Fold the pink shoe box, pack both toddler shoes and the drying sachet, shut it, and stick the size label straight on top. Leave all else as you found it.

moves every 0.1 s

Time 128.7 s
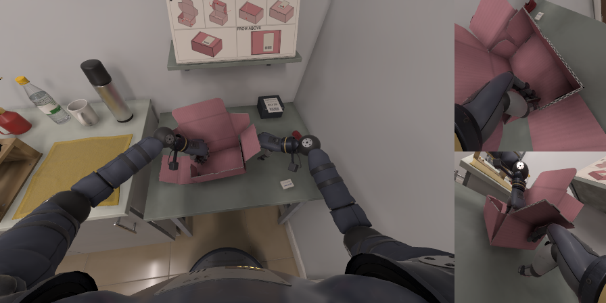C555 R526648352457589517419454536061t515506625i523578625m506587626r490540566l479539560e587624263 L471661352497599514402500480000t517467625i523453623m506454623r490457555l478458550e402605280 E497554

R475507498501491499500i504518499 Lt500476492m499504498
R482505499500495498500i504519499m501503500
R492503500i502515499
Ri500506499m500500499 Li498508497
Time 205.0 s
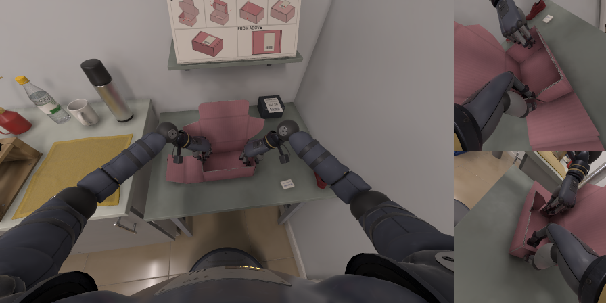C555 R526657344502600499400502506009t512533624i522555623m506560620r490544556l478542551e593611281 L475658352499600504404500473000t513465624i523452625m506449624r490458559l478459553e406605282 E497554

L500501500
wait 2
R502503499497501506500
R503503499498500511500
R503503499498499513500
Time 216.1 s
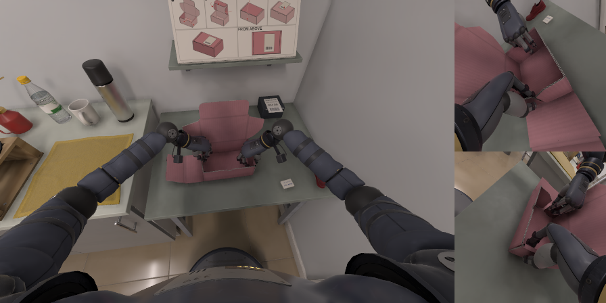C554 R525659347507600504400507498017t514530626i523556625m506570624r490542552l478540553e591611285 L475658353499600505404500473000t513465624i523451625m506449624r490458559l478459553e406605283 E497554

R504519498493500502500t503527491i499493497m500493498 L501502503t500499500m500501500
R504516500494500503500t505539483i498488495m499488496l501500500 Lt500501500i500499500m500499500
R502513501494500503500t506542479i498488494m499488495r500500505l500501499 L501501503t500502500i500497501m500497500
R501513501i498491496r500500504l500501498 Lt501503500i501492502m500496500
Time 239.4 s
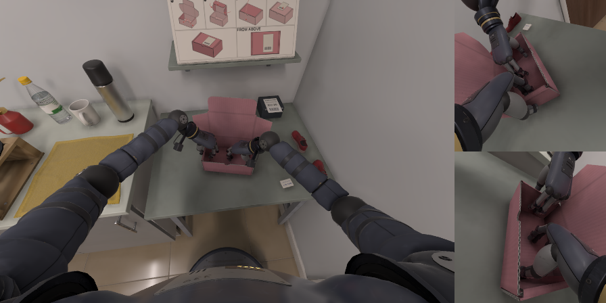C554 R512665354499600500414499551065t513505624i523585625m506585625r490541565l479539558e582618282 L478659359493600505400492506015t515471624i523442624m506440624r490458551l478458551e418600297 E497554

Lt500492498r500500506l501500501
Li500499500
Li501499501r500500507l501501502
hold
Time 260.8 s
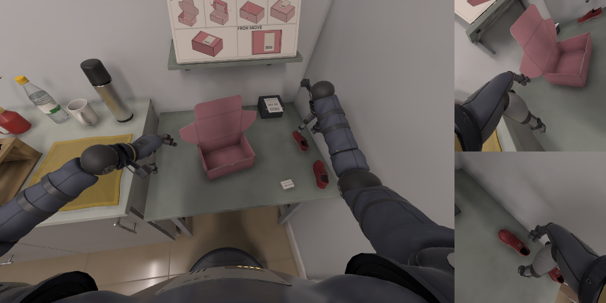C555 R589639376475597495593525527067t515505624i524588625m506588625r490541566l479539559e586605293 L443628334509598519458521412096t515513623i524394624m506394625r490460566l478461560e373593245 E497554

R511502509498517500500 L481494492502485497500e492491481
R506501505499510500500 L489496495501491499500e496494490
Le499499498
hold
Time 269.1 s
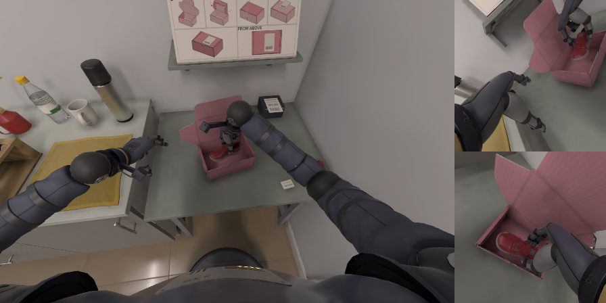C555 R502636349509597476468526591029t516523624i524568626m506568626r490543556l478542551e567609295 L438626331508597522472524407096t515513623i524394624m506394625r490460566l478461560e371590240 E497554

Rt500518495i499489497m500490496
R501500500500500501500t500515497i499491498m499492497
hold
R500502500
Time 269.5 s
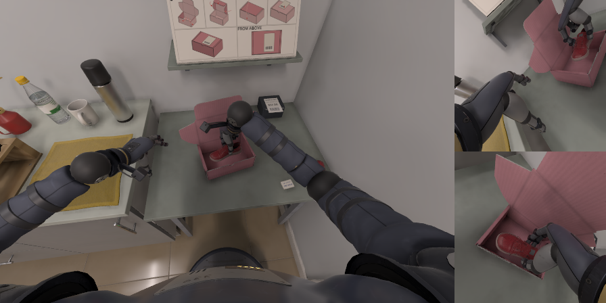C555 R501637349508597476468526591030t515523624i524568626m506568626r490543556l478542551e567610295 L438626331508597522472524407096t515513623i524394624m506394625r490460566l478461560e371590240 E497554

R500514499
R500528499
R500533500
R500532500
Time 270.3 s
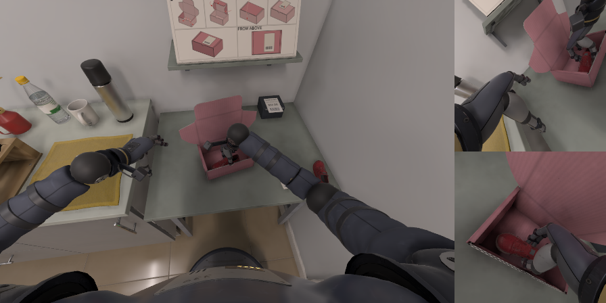C555 R501659349509597475468526591030t515523624i524568626m506568626r490543556l478542551e567615288 L438626331508597522472524407096t515513623i524394624m506394625r490460566l478461560e371590240 E497554

R501507500t500504499i500498499m500498499
Rt500499500i500501500m500501500
Rt500498500i499502500m500502500
Rt500497500i500503500m500503499
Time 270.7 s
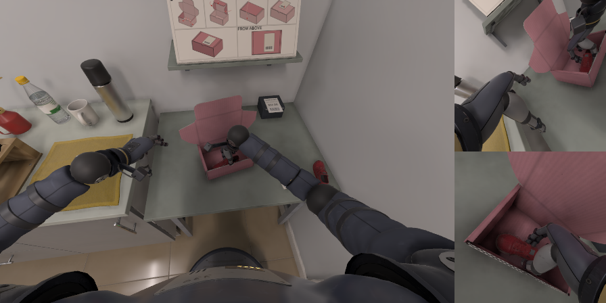C555 R502660349509597475468526591034t515520624i523570626m506570626r490543556l478542551e567616288 L438626331508597522472524407096t515513623i524394624m506394625r490460566l478461560e371590240 E497554

Rt500496500i500504500m500504499
Rt500495500i500506500m500506500r500498504l501498502
Rt500498500r500499504l501497503
Rr500498507l500498506
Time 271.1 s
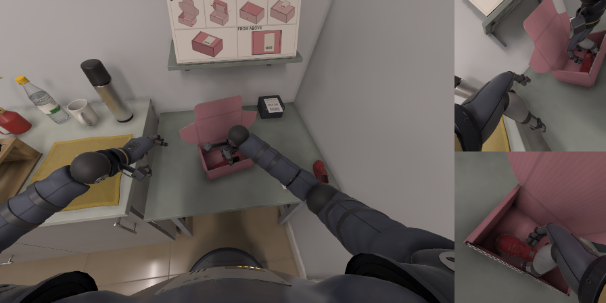C555 R502660349509597475468526591043t515517624i524576626m506576625r490541559l479540553e567616288 L438626331508597522472524407096t515513623i524394624m506394625r490460566l478461560e371590240 E497554

Rt501500500
Rr500500504l500500503
Rr500500502l501500502
Rt500500501r500500502
Rl500500502
Rr500500501l500500501
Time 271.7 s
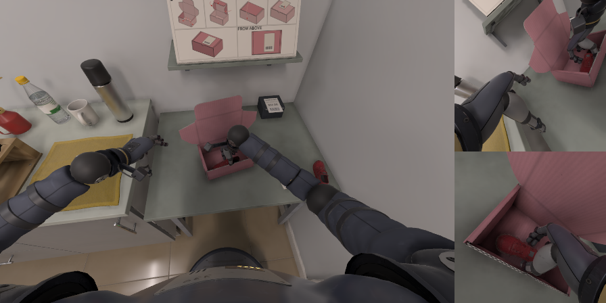C555 R502660349509597475468526591044t515517625i524576626m506576625r490540565l479539559e567616288 L438626331508597522472524407096t515513623i524394624m506394625r490460566l478461560e371590240 E497554

R500497500501500501500
R501479499505500505500
R504461499510501510500t500497500i500503500m500504500
R509457499512503512500t500488500i500512500m500512500
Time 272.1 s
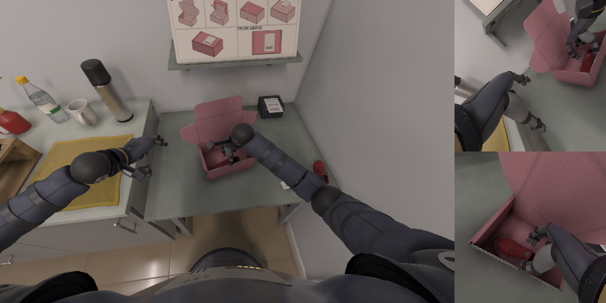C555 R502651349501599483467516593045t515517625i524577625m506577626r490540566l479539559e572616286 L438626331508597522472524407096t515513623i524394624m506394625r490460566l478461560e371590239 E497554

R514464498512505511500i500511500e527502487
R522477498511508509500
R529489498509511508500t500497499
R533495499509513508500
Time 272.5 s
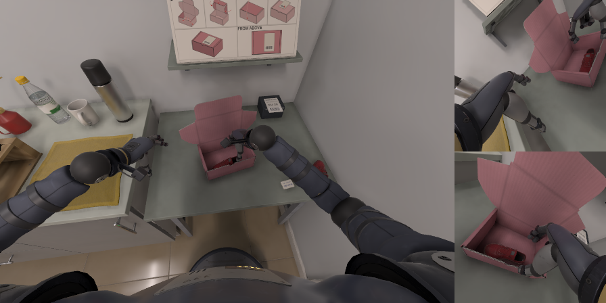C555 R510640349485599501477496597067t515506625i524588626m506588625r490540566l479539559e584618277 L438626331508597522472524407096t515513623i524394624m506394625r490460566l478461560e371590240 E497554

R535497498509514508500
R536498498508514508500
R536499498508514507500
R535500497508514506500
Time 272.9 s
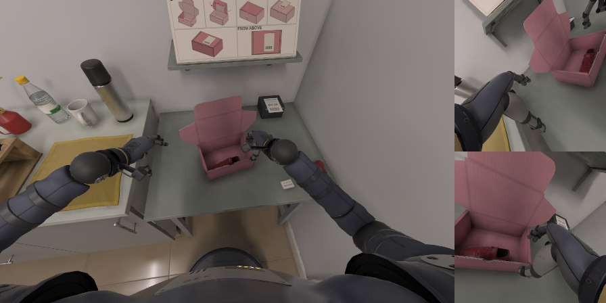C555 R524639349477596516497483598068t515505624i524588626m506588625r490540566l479539559e594621263 L438626331508597522472524407096t515513623i524394624m506394625r490460566l478461560e371590240 E497554

R534500496507515505500
R533501495505516504500
R532502494503516502500e505503476
R532503493502516501500
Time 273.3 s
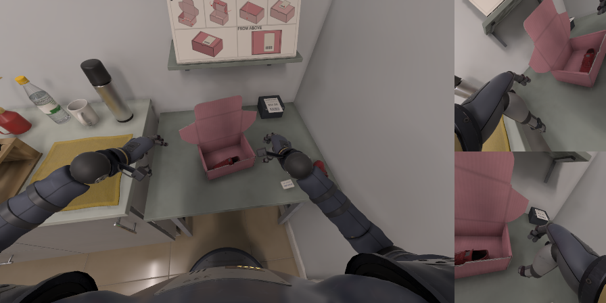C555 R541638347476592532524474594068t515505624i524588626m506588625r490540566l479539559e598622250 L438626331508597522472524407096t515513623i524394624m506394625r490460566l478461560e371590240 E497554

R532503493501517500500
R530504492500518499500
R530504492499518499500
R530504492499518499500
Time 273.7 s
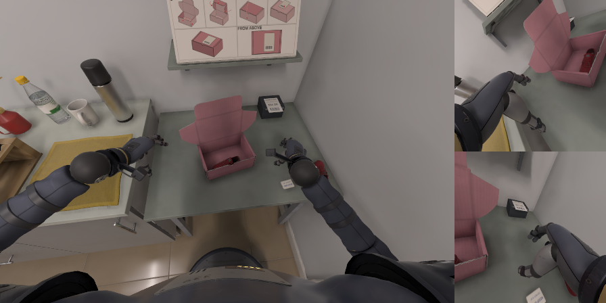C555 R555640344485591538548473584068t515505624i524588626m506588625r490540566l479539559e596624241 L438626331508597522472524407096t515513623i524394624m506394625r490460566l478461560e371590240 E497554

R530504492500518499500e494504489
R531504492500518499500e495503491
R531504492499518499500e493503493
R530504492499518499500e491504495
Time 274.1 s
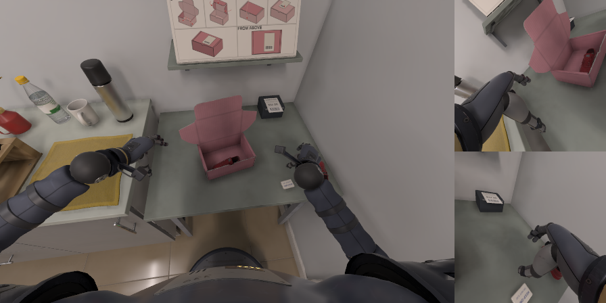C555 R569642341497592540569473568068t515505624i524588626m506588625r490540566l479539559e593625237 L438626331508597522472524407096t515513623i524394624m506394625r490460566l478461560e371590240 E497554

R528504492499518499500e491505497
R527504493499518499500e490505499
R525503494499518499500e489505502
R523503494499518499500e488505505
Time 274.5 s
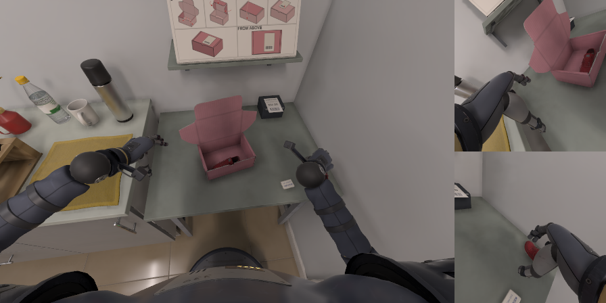C555 R582643337508592538584473547068t515505624i524588626m506588625r490540566l479539559e589627236 L438626331508597522472524407096t515513623i524394624m506394625r490460566l478461560e371590240 E497554

R522502494499518499500e488505507
R520502495499518499500e488505509
R519502495499518499500
R519502495499518499500
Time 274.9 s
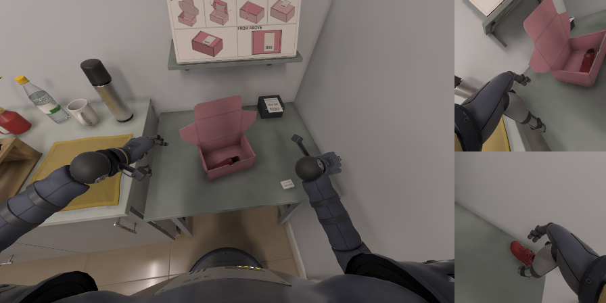C555 R591644335519592533594473522068t515505624i524588626m506588625r490540566l479539559e584630239 L438626331508597522472524407096t515513623i524394624m506394625r490460566l478461560e371590240 E497554

R519502495499518500500
R519502496499518500500
R517502496499517499500
R510501497499510499500e489502508
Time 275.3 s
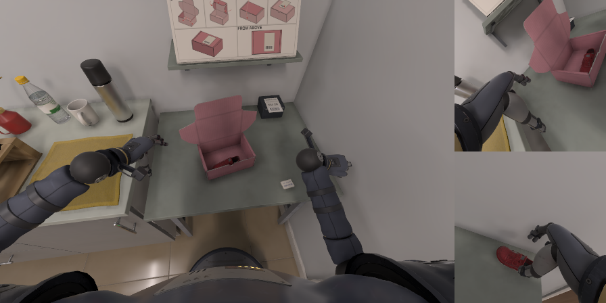C555 R600645332527593525596473497068t515505624i524588626m506588625r490540566l479539559e579631245 L438626331508597522472524407096t515513623i524394624m506394625r490460566l478461560e371590240 E497554

R503500499499503500500
hold
hold
R502512499500498500500
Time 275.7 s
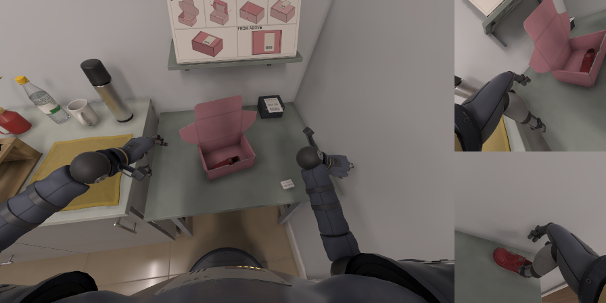C555 R601645332528593524596473494068t515505624i524588626m506588625r490540566l479539559e577631246 L438626331508597522472524407096t515513623i524394624m506394625r490460566l478461560e371590240 E497554

R503525498500496500500
R502527498500496500500
R501523498
R500519499501499500500
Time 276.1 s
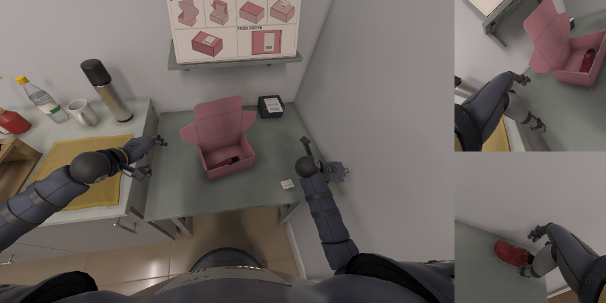C555 R602656331527593525596473499068t515505624i524588626m506588625r490540566l479539559e577632241 L438626331508597522472524407096t515513623i524394624m506394625r490460566l478461560e371590240 E497554

R500516500
R500510500
hold
hold
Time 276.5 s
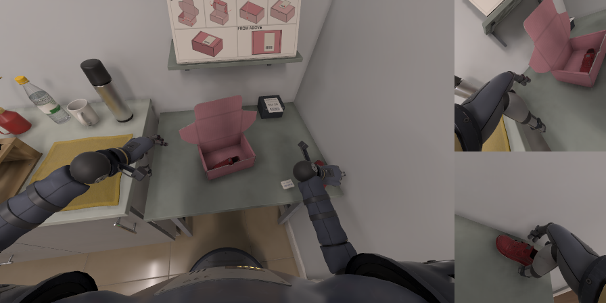C555 R602661331527593526596472499068t515505624i524588626m506588625r490540566l479539559e577632239 L438626331508597522472524407096t515513623i524394624m506394625r490460566l478461560e371590240 E497554

Rt500505500i500496500m500496500
Rt500513500i500489500m500488500
Rt500513500i500488500m500488500
Rt500511500i500488500m500488500
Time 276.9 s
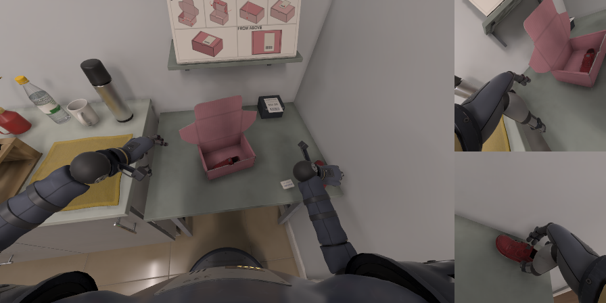C555 R602660331527593526596473499044t515517624i524577626m506577626r490540566l479539559e577632239 L438626331508597522472524407096t515513623i524394624m506394625r490460566l478461560e371590240 E497554

Rt500510500i500488500m500487500
Rt500509500i500487500m500487500
Rt500509500i500488500m500489500
Rt501506498i499496498m500498498
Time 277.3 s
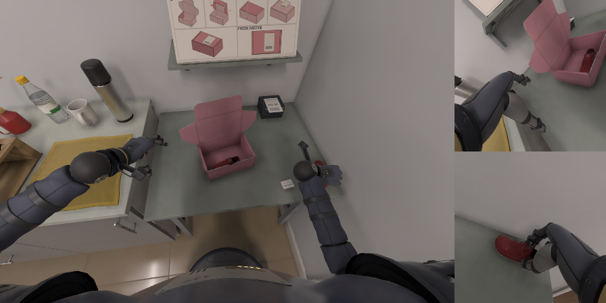C555 R602660331527593526596472499030t515521625i524567627m506566627r490540566l479539559e577632239 L438626331508597522472524407096t515513623i524394624m506394625r490460566l478461560e371590240 E497554

Rt501515496i498494497m500496496r500500497l501500498
Rt502523493i498491496m500493495
Rr500500497l501500497
Rt502523494i499486497m499489497r500500497
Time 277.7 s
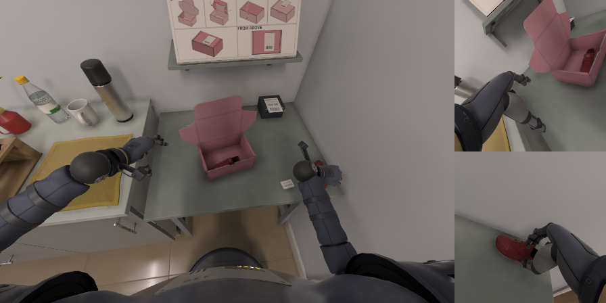C555 R602660331527593526596473499029t515524624i524569625m506567625r490540562l479539556e577632239 L438626331508597522472524407096t515513623i524394624m506394625r490460566l478461560e371590240 E497554

Rt502522494m499489496r500500497l501500497
Rr500500497
hold
Ri498487496r500501497l500500498
hold
hold
Rr499501498l500501499
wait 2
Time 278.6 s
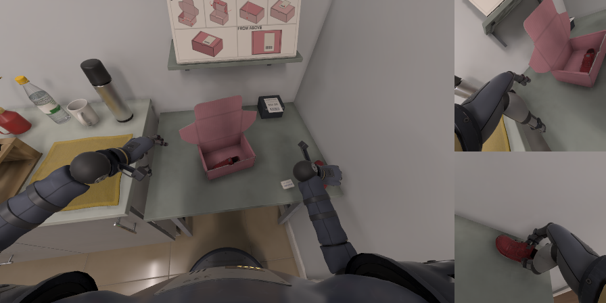C555 R602660331527593526596473499029t515523624i524568626m506566625r490542556l479540551e577632239 L438626331508597522472524407096t515513623i524394624m506394625r490460566l478461560e371590240 E497554

Rr500502499l500501499
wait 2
R500482500499499500500e506498503
R498466500499498500500e509497506
R493467502500494500500
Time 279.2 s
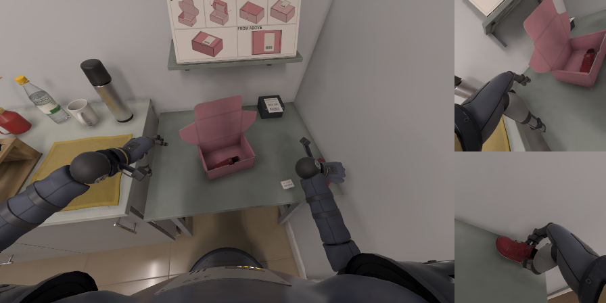C555 R601653331526593525596473500029t515523624i524568626m506566625r490543556l478541551e579631240 L438626331508597522472524407096t515513623i524394624m506394625r490460566l478461560e371590240 E497554

R488476504500490500500
R484484506500486500500
R480489507500483500500
R479492507500482500500
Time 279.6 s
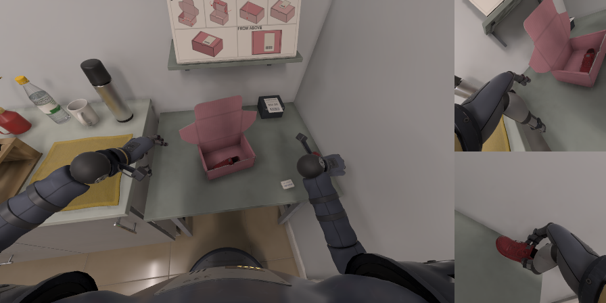C555 R594645334521593530594473520029t515523624i524568626m506566625r490543556l478541551e582630239 L438626331508597522472524407096t515513623i524394624m506394625r490460566l478461560e371590240 E497554

R479491508501482500500e513495495
R478491509501481500500
R478492509500481500500
R476494509500482501500
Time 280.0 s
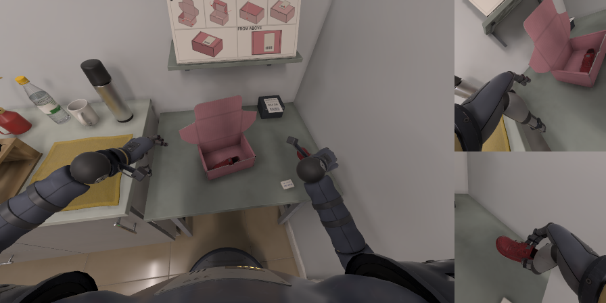C555 R584642338512593535585472545029t515523624i524568626m506566625r490543556l478541551e587628238 L438626331508597522472524407096t515513623i524394624m506394625r490460566l478461560e371590240 E497554

R475494510500482501500
R473494510500482500500t503523493m500491497l500501500
R472495511501482500500e510496507
R471496511500482500500e511495509
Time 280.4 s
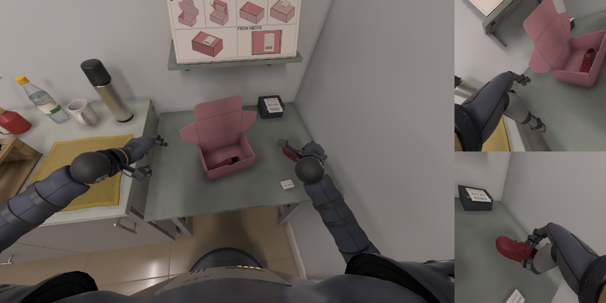C555 R573639342503593537571472564029t515523624i524568626m506566625r490543556l478541551e590627240 L438626331508597522472524407096t515513623i524394624m506394625r490460566l478461560e371590240 E497554

R471496511500482501500
R472496511500482501500
R472496512500482500500 L500500500
R472495512500482500500
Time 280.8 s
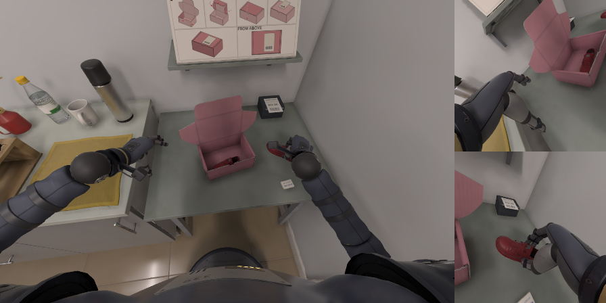C555 R558638348492593535548473583029t515523624i524568626m506566625r490543556l478542551e593625245 L438626331508597522472524407096t515513623i524394624m506394625r490460566l478461560e371590240 E497554

R471495511500482501500
R470496511500482501500
R469497510501481501500
R467497509501481501500e505493519
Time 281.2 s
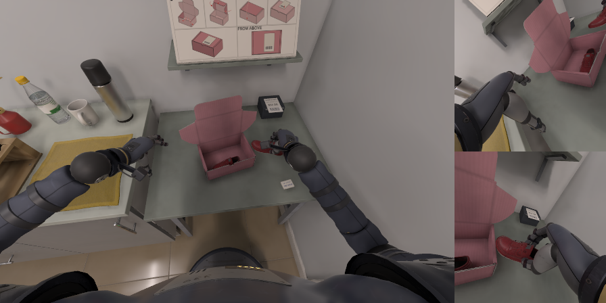C555 R544636353481593532523473593029t515523624i524568626m506566625r490543556l478542551e595623253 L438626331508597522472524407096t515513623i524394624m506394625r490460566l478461560e371590240 E497554

R466498508500482500500e502493522
R463499506500482500500t504523494i498487496e498495521
R461500505500482501500e495496521
R459500504500482501500e493496522
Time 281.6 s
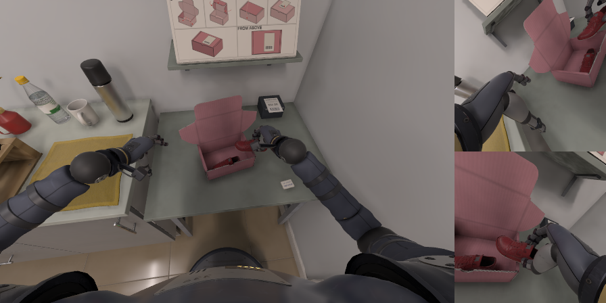C555 R530636355475593526499473596029t515523624i524568625m506566625r490543556l478542551e594620262 L438626331508597522472524407096t515513623i524394624m506394625r490460566l478461560e371590240 E497554

R459499504500482500500
R459499504500482500500
R462500504500483501500
R477500503500490501500
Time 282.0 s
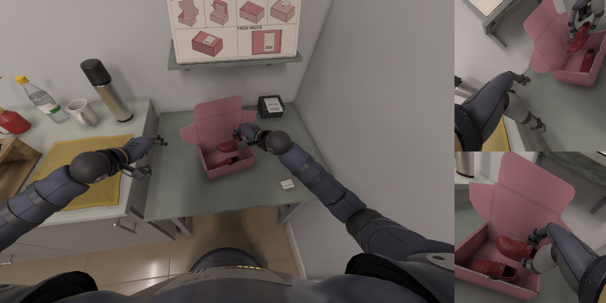C555 R510636357468593517471473592029t515523624i524568625m506566625r490543556l478542551e590618273 L438626331508597522472524407096t515513623i524394624m506394625r490460566l478461560e371590240 E497554

R493500501
hold
hold
R496513507500498501500
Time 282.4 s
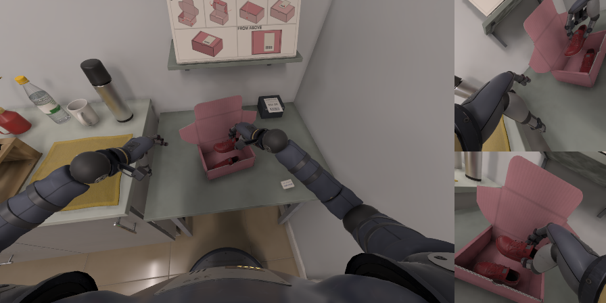C555 R508636357467593516468473591029t515523624i524568625m506566625r490543556l478542551e589618274 L438626331508597522472524407096t515513623i524394624m506394625r490460566l478461560e371590240 E497554

R492528514500496500500
R492533515500496500500
R495531512
R497529506500499500500
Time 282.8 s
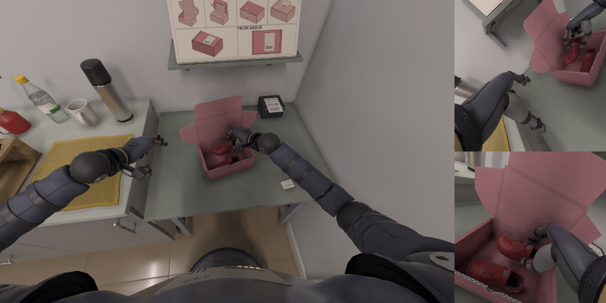C555 R505649363466593514464473589029t515523624i524568625m506566625r490543556l478542551e585618276 L438626331508597522472524407096t515513623i524394624m506394625r490460566l478461560e371590240 E497554

R499528502
R500523500
R500516500t502518496i499490498m500494498
R500508500t501506499i500497499m500498499
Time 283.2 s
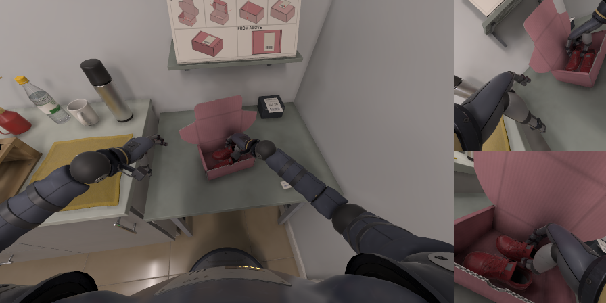C555 R504659364466593514463473589029t515523624i524568626m507566625r490543556l478542551e583620275 L438626331508597522472524407096t515513623i524394624m506394625r490460566l478461560e371590240 E497554

Rt500499500i500501500m500501500
Rt500498500i500502500m500502500
Rt500497500i500503500m500503500
Rt500496500i500503500m500503500
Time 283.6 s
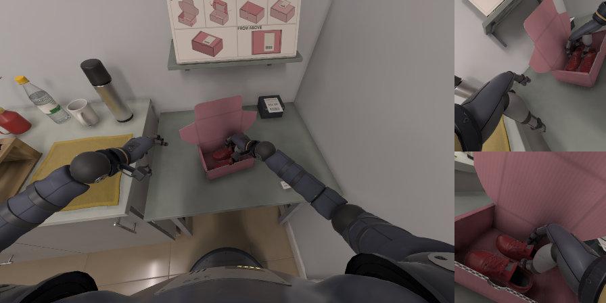C555 R504660364466593514463473589034t515521624i524571626m507569625r490543556l478542551e583620275 L438626331508597522472524407096t515513623i524394624m506394625r490460566l478461560e371590240 E497554

hold
hold
hold
hold
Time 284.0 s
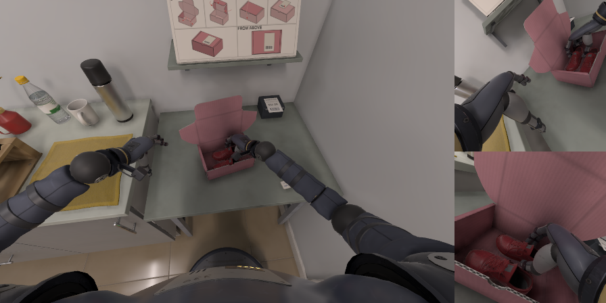C555 R504660364466593514463473589039t515518624i524573626m507571625r490543556l478542551e583620275 L438626331508597522472524407096t515513623i524394624m506394625r490460566l478461560e371590240 E497554

hold
hold
R500488500m500501499
R501476499
R502468497t500501500
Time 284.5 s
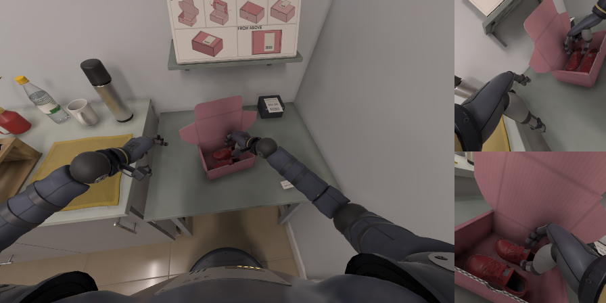C555 R505653363466593514464473589039t515517624i524573626m507571625r490543556l478542551e584619275 L438626331508597522472524407096t515513623i524394624m506394625r490460566l478461560e371590240 E497554

R503464494
R507462487t500502500m500502501r500499502l500499501
R511465481r500498506l501498505e520492496
R508479486r500498504l500499504
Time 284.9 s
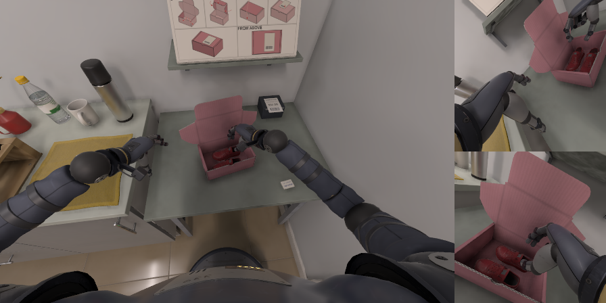C555 R508638357466593515464473589039t515519624i524573626m507573625r490542560l478540554e590617275 L438626331508597522472524407096t515513623i524394624m506394625r490460566l478461560e371590240 E497554

R503493495t500501500r500498506l501499506
Rr500499505
Rl501499503
Rr500500502
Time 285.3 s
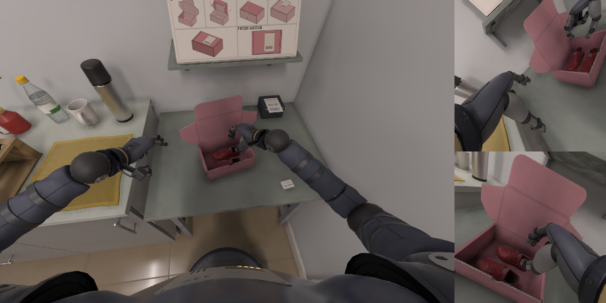C555 R508637357466593514464473589038t515520624i524573626m507573625r490540565l479539559e591616274 L438626331508597522472524407096t515513623i524394624m506394625r490460566l478461560e371590240 E497554

Rl500500501
R500499500r500500501e495504497
Re485513491
Re478518486
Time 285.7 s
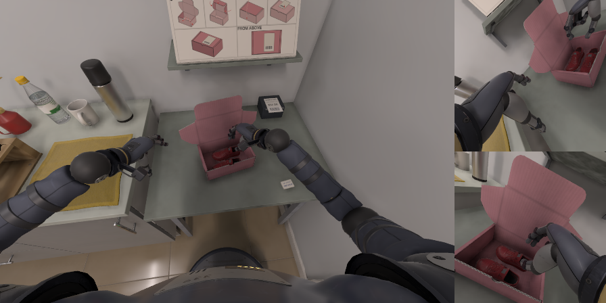C555 R508637357466593514463473589038t515520624i524573626m507573625r490540566l479539560e588619273 L438626331508597522472524407096t515513623i524394624m506394625r490460566l478461560e371590240 E497554

Re474519484
Re471518484
Re472515486
hold
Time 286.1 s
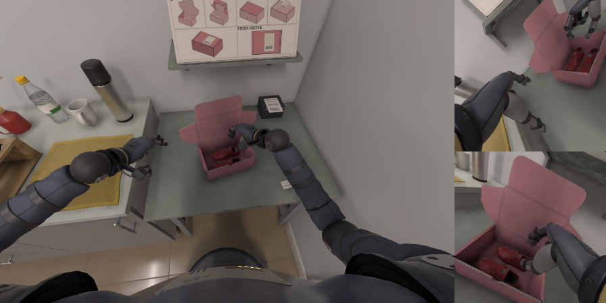C555 R508637357466593514463473589038t515520624i524573626m507573625r490540566l479539560e576626266 L438626331508597522472524407096t515513623i524394624m506394625r490460566l478461560e371590240 E497554

Re494503497
hold
hold
R503500498i500501500m500501500
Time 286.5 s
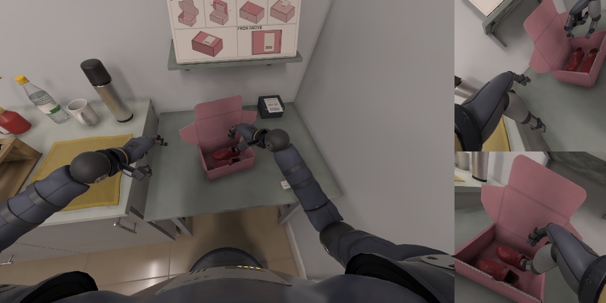C555 R508637357466593514464473589038t515520624i524573626m507573625r490540566l479539560e575627266 L438626331508597522472524407096t515513623i524394624m506394625r490460566l478461560e371590240 E497554

R518500490499501497500t500493500i500508500m500508500
R535499481497502494500
R543499476496503492500
R543499476496503492500
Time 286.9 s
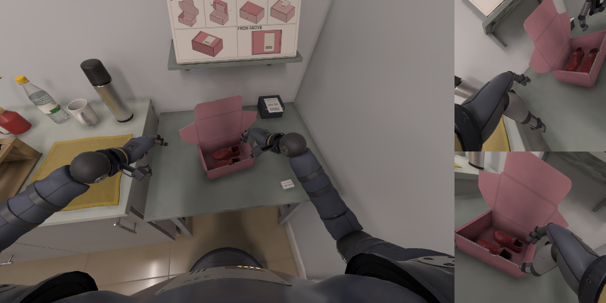C555 R523637348475596512465480591052t515513624i524581626m507581626r490540566l479539560e584626260 L438626331508597522472524407096t515513623i524394624m506394625r490460566l478461560e371590240 E497554

R542500476496502493500
R542500476496502492500
R542500477496503492500
R542501477496503493500
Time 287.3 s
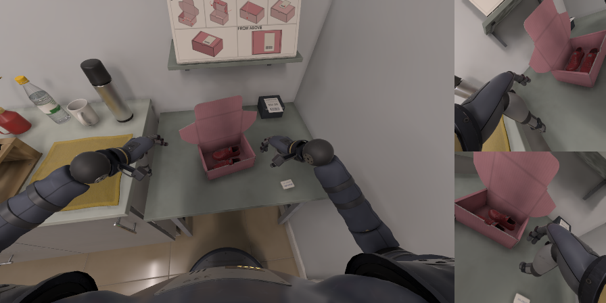C555 R543637338486599507467489594053t515513624i524581626m507581626r490540566l479539560e597622251 L438626331508597522472524407096t515513623i524394624m506394625r490460566l478461560e371590240 E497554

R541506477496502493500
R540512477496502492500
R538517478496502492500e519487472
R534519480496502493500
